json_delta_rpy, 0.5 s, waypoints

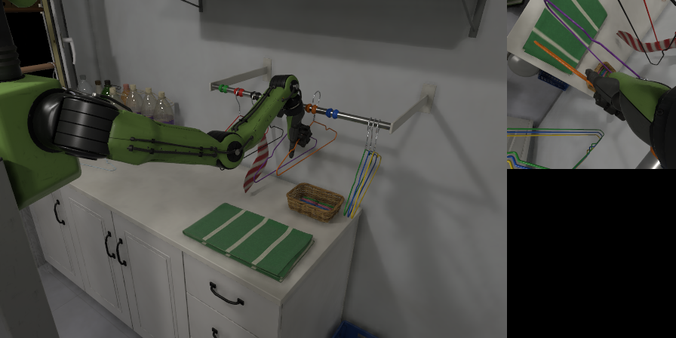R 658 -465 1251, 9 -81 -58, 44 56 -71, 0, tips 61 98 80, 23 46 56, 5 45 54, -12 42 47. Base. Camera -416 -718 1733, 82 35 -46, 40 -92 2

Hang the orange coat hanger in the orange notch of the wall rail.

{"arm": {"position": {"x": -20.4, "y": 3.4, "z": -17.1}, "rotation": {"roll": -1.0, "pitch": 1.2, "yaw": 1.2}, "thumb": {"thumb_x": -0.3, "thumb_y": 0.1, "thumb_z": 0.1}, "index": {"index_x": 0.2, "index_y": 2.2, "index_z": -0.6}, "middle": {"middle_x": 0.0, "middle_y": 2.5, "middle_z": -1.2}, "ring": {"ring_x": -0.2, "ring_y": 2.1, "ring_z": -0.9}}, "base": {"forward": 0.0, "left": 0.0, "turn_left": -0.1}}
